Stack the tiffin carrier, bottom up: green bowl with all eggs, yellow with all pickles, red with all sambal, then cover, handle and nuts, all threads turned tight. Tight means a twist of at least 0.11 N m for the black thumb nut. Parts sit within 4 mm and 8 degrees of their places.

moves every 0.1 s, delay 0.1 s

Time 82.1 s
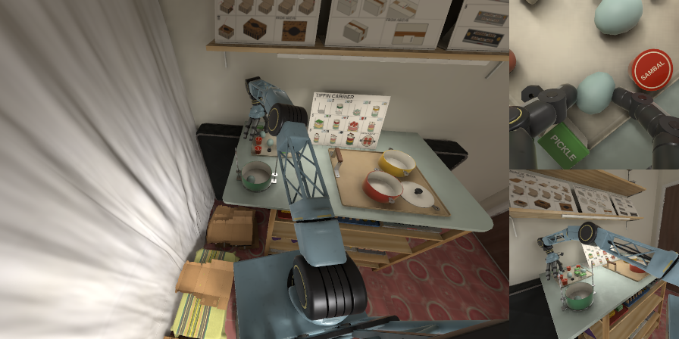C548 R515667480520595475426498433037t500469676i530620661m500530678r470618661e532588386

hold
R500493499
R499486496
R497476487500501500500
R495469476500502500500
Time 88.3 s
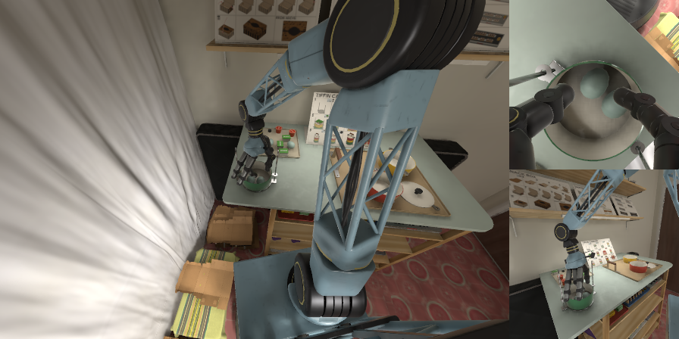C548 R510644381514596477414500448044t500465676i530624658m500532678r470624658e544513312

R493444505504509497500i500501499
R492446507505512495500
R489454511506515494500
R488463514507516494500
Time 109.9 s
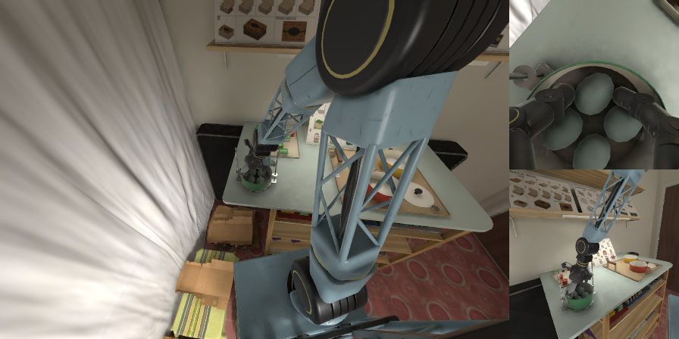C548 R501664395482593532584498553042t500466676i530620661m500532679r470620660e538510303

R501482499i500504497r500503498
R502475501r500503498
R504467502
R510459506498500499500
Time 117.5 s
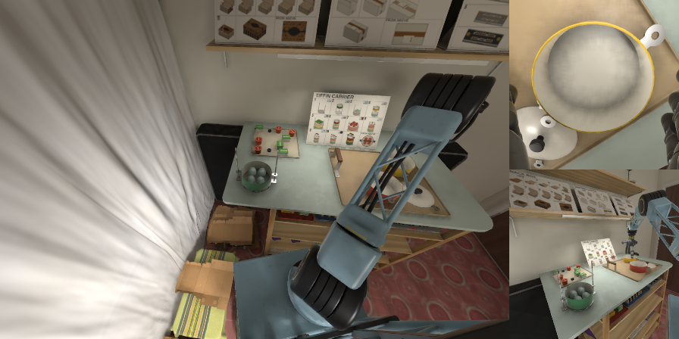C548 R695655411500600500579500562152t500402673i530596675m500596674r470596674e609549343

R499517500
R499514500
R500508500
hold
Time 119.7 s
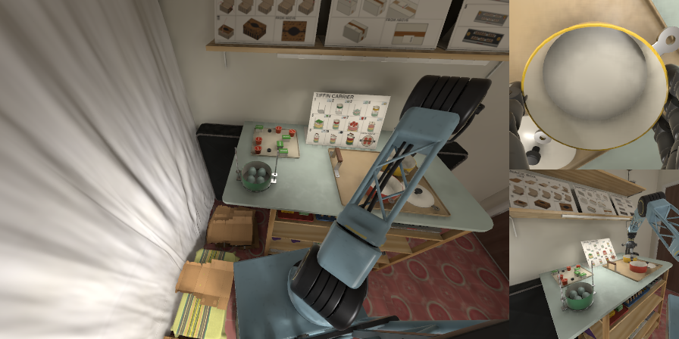C548 R693659411500600500578500563148t500414677i530579679m500585678r470579679e608549343

R466468499500492500500
R457468498500489500500
R451471497499487500500
R449474496499487500500
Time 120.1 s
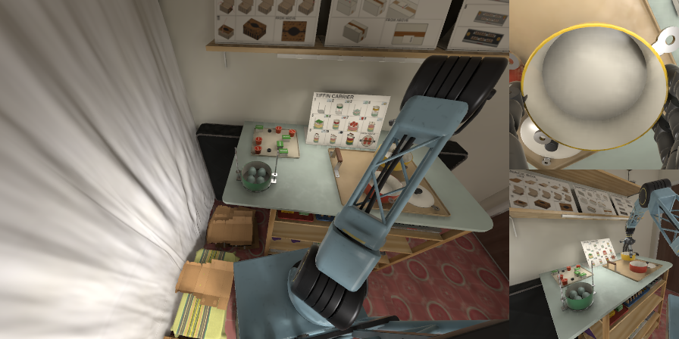C548 R679648411501600501569499572148t500414677i530579679m500585678r470579679e600540339

R448477497499487501500
R447478497500487501500
R447479497500486501500
R447480497499486501500
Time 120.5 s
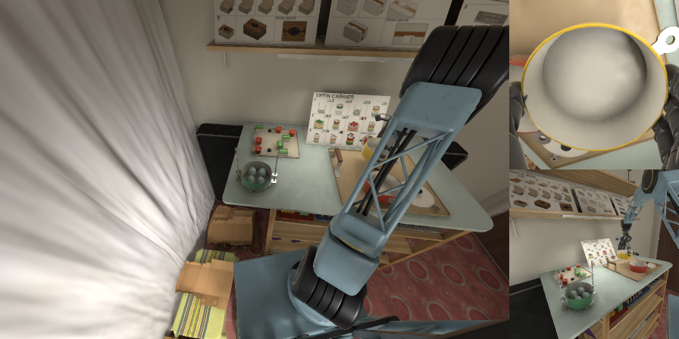C548 R658639409501600501554499584148t500414677i530579679m500585678r470579679e587528330

R447481497499486501500
R446481497499486500500
R446481495499485500500
R446481496499485501500
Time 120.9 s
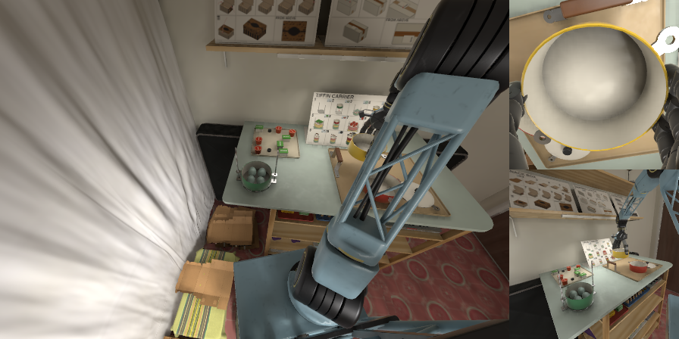C548 R633630408501600500533499594148t500414677i530579679m500585678r470579679e573518318

R447483496499485501500
R447482495499485501500
R446482494500484501500
R447481494500484501500t500517505i500491502m500483504
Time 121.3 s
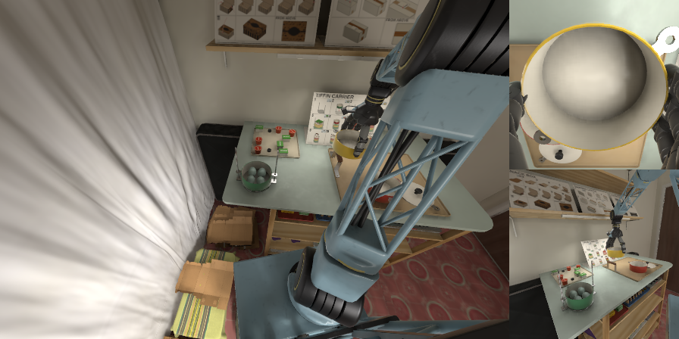C548 R614624406501600500514500599148t500414677i530579679m500585678r470579679e566514311

R447482493499484501500
R447482493499484500500
R447482492500484500500
R447482491500484501500
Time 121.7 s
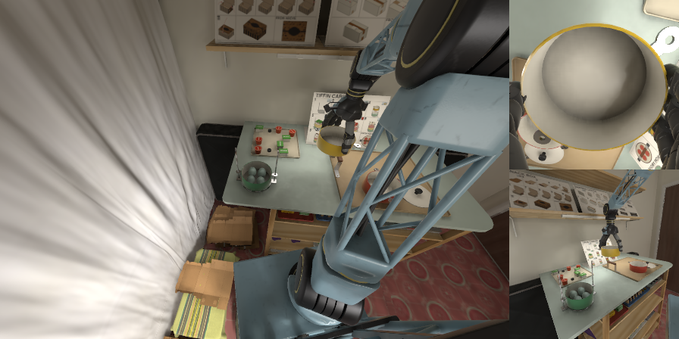C548 R591616403501600500491500600148t500413676i530579680m500584678r470579679e558510300

R447482490499485501500
R447483490499486501500
R447483490500487501500
R447483490500488501500
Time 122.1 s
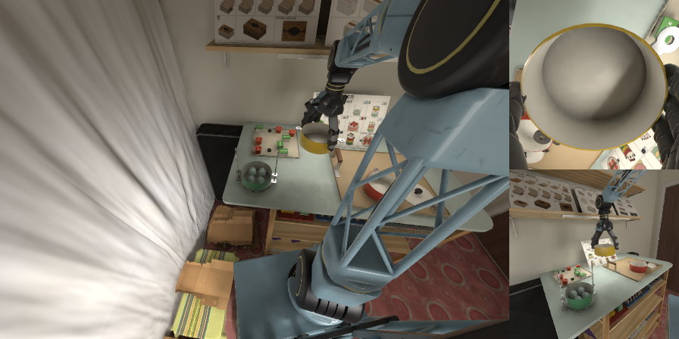C548 R567609398501600500467500595148t500413676i530579680m500584678r470579679e551507288

R447485490499489501500
R446486491499490501500
R446487491500490501500
R446488491500491500500
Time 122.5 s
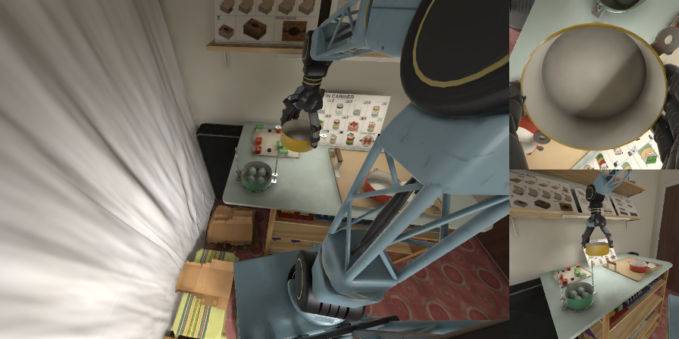C548 R547603395500600500455500589148t500413676i530579680m500584678r470579679e549506283

R445491491500492500500
R444495492499492501500
R445501491499492501500
R447508492500492501500
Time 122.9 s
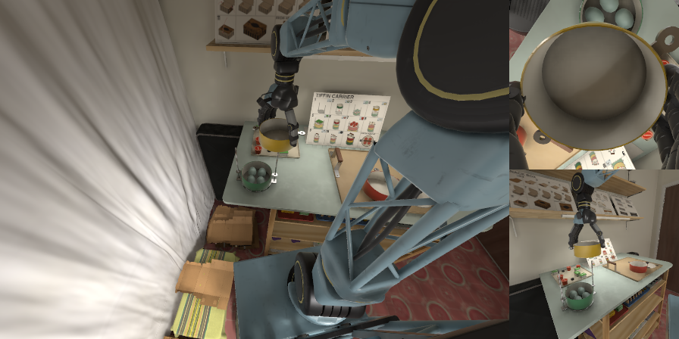C548 R524600391501600499444501583148t500413676i530579680m500584678r470579679e546506281

R454519493500494501500
R466529495500496501500
R480531497500497501500
R491523499
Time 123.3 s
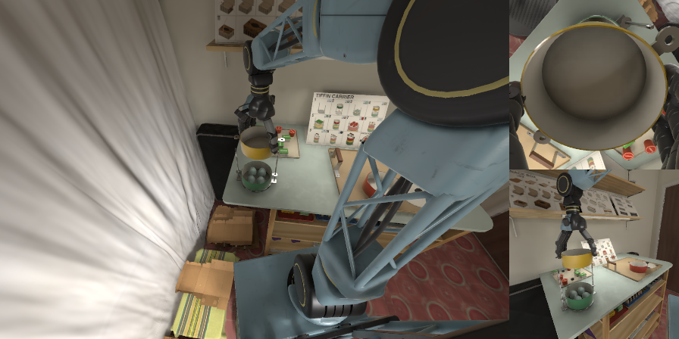C548 R507610388501600500438501578148t500413676i530579680m500584678r470579679e544506284

R498513499t500517505m500483504
R501505500
hold
hold
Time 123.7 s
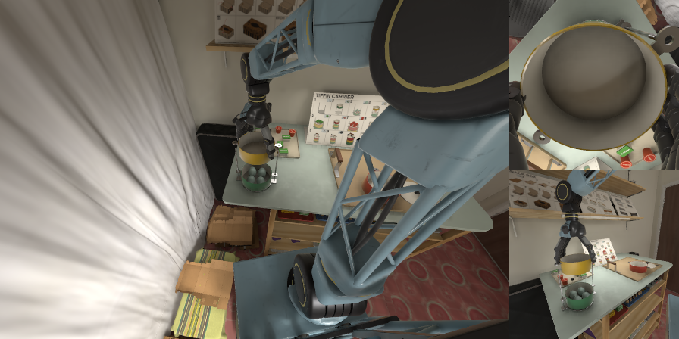C548 R505615388500600500437500578148t500413676i530579680m500584678r470578679e544506287

R501504500
R501510500
R501513501
R500512501
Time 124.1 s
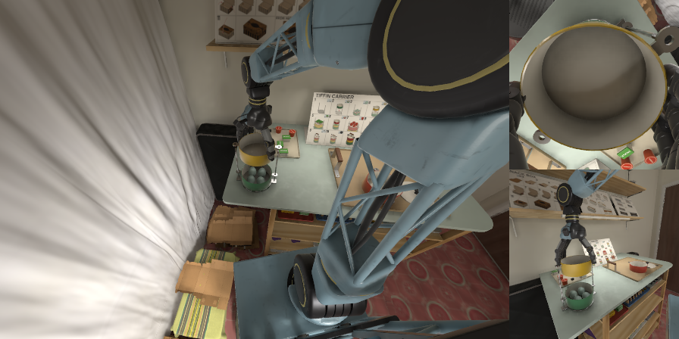C548 R506618388500600499437500578148t500413676i530579680m500584678r470578680e544507288

R500510500
R500509499
R500507500
R500506500
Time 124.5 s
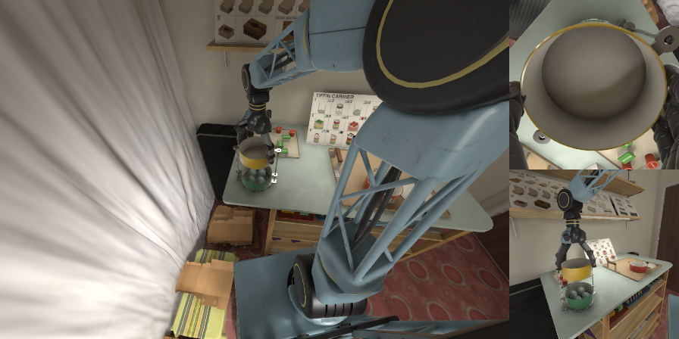C548 R506622388500600500437500578148t500413676i530578680m500584678r470578680e544507289

hold
hold
hold
hold
R500501500t500516504m500482504
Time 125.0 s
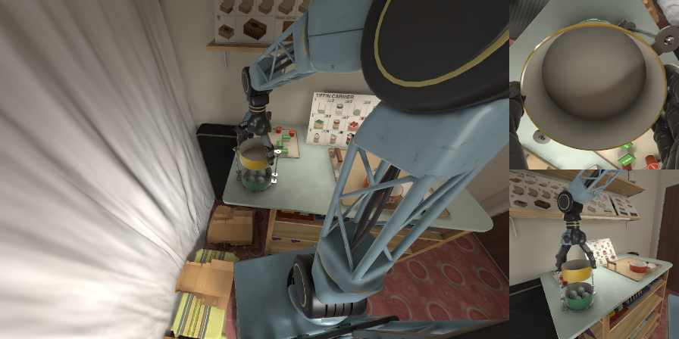C548 R506623388500600500437500578148t500412676i530578680m500584678r470578680e544507290

R500503500500501500500
R500505500
R500506500
R500506500
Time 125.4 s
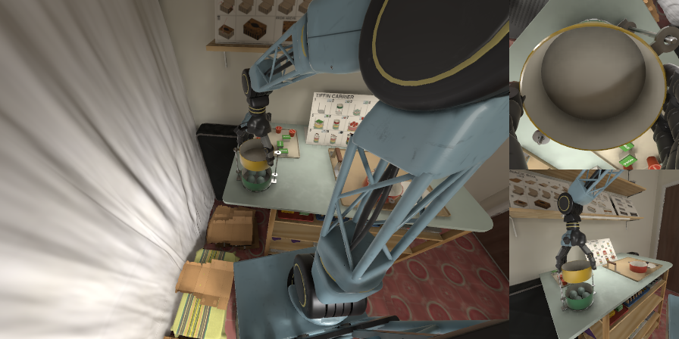C548 R506625388500600500438500578148t500412676i530578680m500583678r470578680e544507291

R500506500
hold
hold
hold
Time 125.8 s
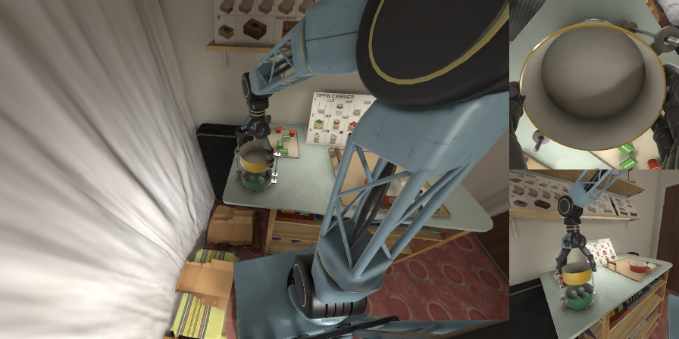C548 R506627388500600500438500578148t500412676i530578680m500583678r470578680e544507292

R501506500
R501514500
R501526500
R500533500
R500533499
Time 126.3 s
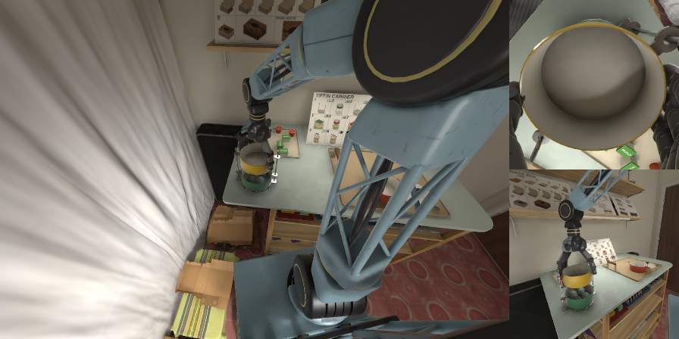C548 R506635389500600499438500578148t500412676i530578680m500583678r470578680e543508297

R500527500
R500518499e503502510
R500511500
hold
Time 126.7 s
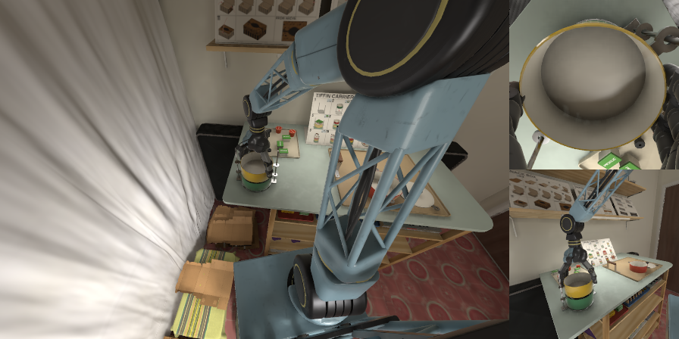C548 R506645388500600499438500578148t500412676i530578680m500583678r470578680e544510302

hold
hold
hold
R500500500t500512504i500495501m500487503r500495501
